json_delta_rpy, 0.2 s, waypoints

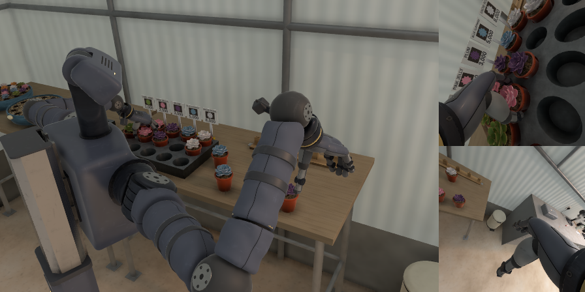R 364 -451 389, 0 0 -100, 100 0 0, 96, tips 15 -12 123, 21 106 124, 4 106 125, -13 107 122, -28 104 102. L 427 586 68, 9 26 -96, -95 31 0, 63, tips 15 -8 124, 24 -86 126, 6 -87 126, -10 -43 56, -22 -42 51. Base. Camera -200 -906 875, 50 72 -49, 80 -59 -6

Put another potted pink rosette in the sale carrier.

{"right": {"position": {"x": 0.2, "y": 0.2, "z": -0.1}, "thumb": {"thumb_x": 0.0, "thumb_y": 0.1, "thumb_z": 0.0}}, "left": {"position": {"x": -0.6, "y": 0.6, "z": -1.0}, "rotation": {"roll": -0.1, "pitch": 0.1, "yaw": 0.0}, "grip": 0.69, "thumb": {"thumb_x": 0.0, "thumb_y": 2.0, "thumb_z": 0.0}, "index": {"index_x": 0.0, "index_y": -2.0, "index_z": 0.0}, "middle": {"middle_x": 0.0, "middle_y": -2.0, "middle_z": 0.0}, "ring": {"ring_x": -0.1, "ring_y": -0.3, "ring_z": -0.2}, "little": {"little_x": 0.7, "little_y": 0.8, "little_z": 0.5}}}
